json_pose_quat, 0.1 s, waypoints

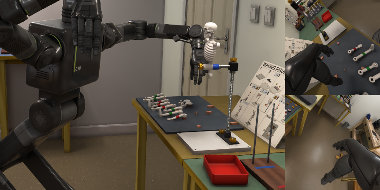R 406 -456 429, 0 0 -100, 50 -86 0, 96, tips 15 -12 123, 21 106 124, 4 106 125, -13 107 122, -28 104 102. L 392 465 163, -6 -3 -100, -54 84 1, 80, tips 15 1 124, 24 -94 125, 6 -94 125, -10 -40 66, -22 -39 60. Base. Camera 1025 -1500 617, -40 88 -25, 91 42 3
{"right": {"position": [0.406, -0.456, 0.429], "rotation": [0.002, -0.966, -0.260, -0.001], "gripper": 0.096, "thumb": [0.015, -0.012, 0.123], "index": [0.021, 0.106, 0.124], "middle": [0.004, 0.106, 0.125], "ring": [-0.013, 0.107, 0.122], "little": [-0.028, 0.104, 0.102]}, "left": {"position": [0.392, 0.465, 0.163], "rotation": [0.032, 0.284, -0.958, 0.005], "gripper": 0.080, "thumb": [0.015, 0.001, 0.124], "index": [0.024, -0.094, 0.125], "middle": [0.006, -0.094, 0.125], "ring": [-0.010, -0.040, 0.066], "little": [-0.022, -0.039, 0.060]}, "base": [0.000, 0.000, 0.000]}

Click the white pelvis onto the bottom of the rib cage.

{"right": {"rotation": [-0.001, -0.965, -0.263, 0.001]}, "left": {"position": [0.327, 0.534, 0.093], "rotation": [0.015, 0.276, -0.961, 0.002], "thumb": [0.015, 0.000, 0.124], "index": [0.023, -0.094, 0.125], "middle": [0.006, -0.095, 0.125], "ring": [-0.010, -0.041, 0.065], "little": [-0.021, -0.039, 0.060]}}
